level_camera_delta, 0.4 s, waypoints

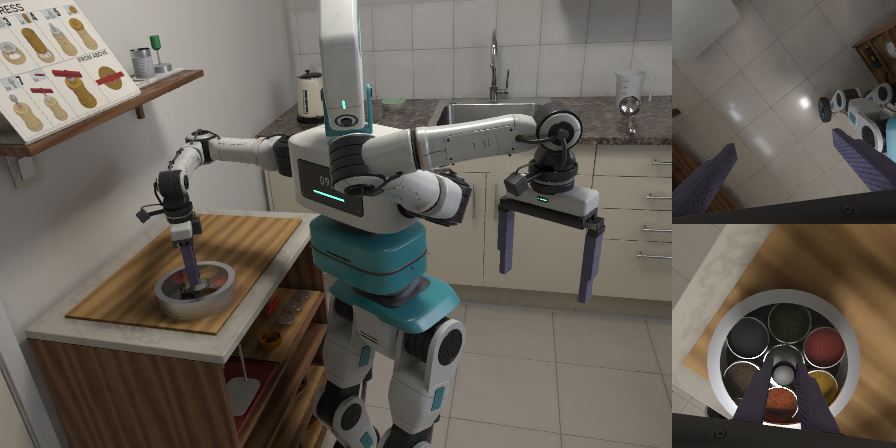R -431 734 1261, 0 100 0, -21 0 98, 29. L 297 523 806, 0 100 0, -69 0 72, 128. Base. Camera 811, -4 44 90, 100 9 0

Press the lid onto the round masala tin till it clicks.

R500513500500500500471 L500500500 B500500500
